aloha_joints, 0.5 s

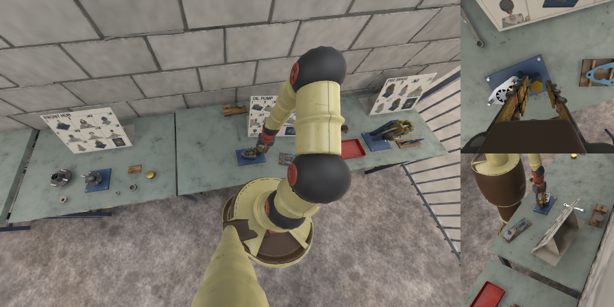R joints 10 14 49 107 -2 10 9, 410 -70 92, -1 -1 -100, -29 -96 1, 40. Torso joints 410. Base. Camera 34 184 1027, 37 -5 -93, -12 -99 0
[0.180, 0.248, 0.858, 1.869, -0.041, 0.168, 0.159, 0.30, 0.410, 0.000, 0.000, 0.000]

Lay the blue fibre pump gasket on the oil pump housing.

[0.247, 0.163, 0.823, 1.926, -0.032, 0.231, 0.245, 0.30, 0.410, 0.000, 0.000, 0.000]
